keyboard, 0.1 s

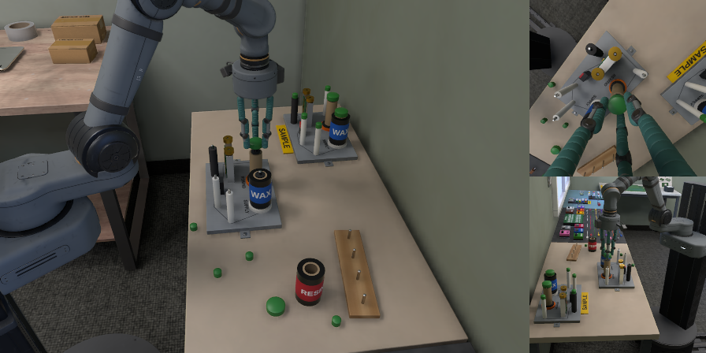R -21 571 864, 0 100 0, -4 0 100, 36. Base. Camera 718, 0 62 78, 100 0 0

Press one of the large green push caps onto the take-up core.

> x10
